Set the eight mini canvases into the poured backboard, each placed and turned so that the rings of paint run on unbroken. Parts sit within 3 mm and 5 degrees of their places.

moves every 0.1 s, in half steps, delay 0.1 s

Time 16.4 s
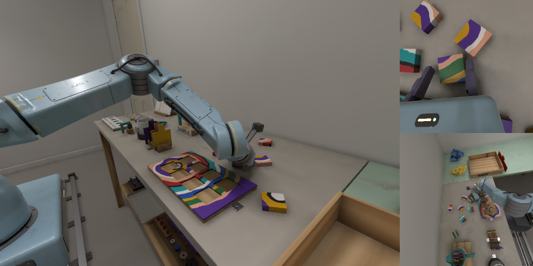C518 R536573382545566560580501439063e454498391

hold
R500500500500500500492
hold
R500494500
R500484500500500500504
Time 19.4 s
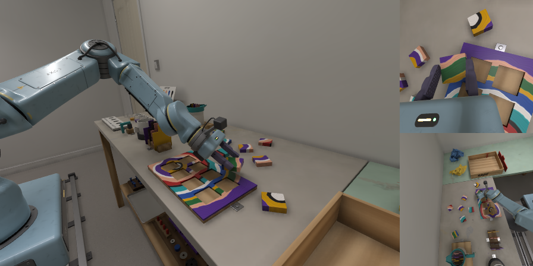C518 R516561357570563466452506413049e421480405

R478500479508534506500
R480504483508532506500e528446450
R480516486509532508500e536456450
R485518487509530505500e538468454
R489514491507524504500e533476460
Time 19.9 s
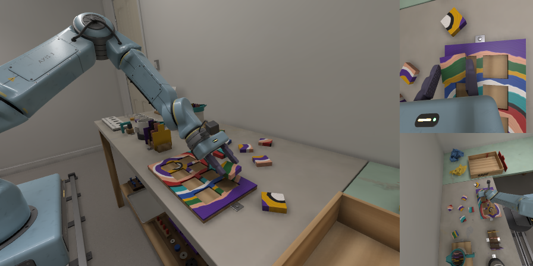C518 R511562353555569452429508430049e428470395

R493510496505516504500e524484471
R497508500e514494483
R500504500e506498492
hold
hold
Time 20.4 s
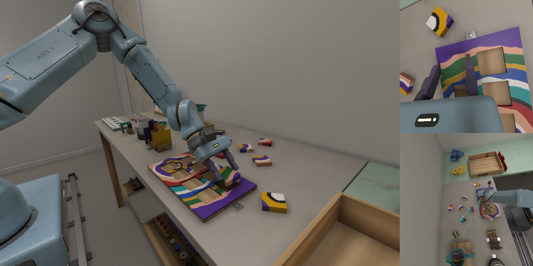C518 R509565351546572448420509441049e433466388

hold
R498504499501500498500
R497508497503500500500
R498512499
R500514500
R500514500
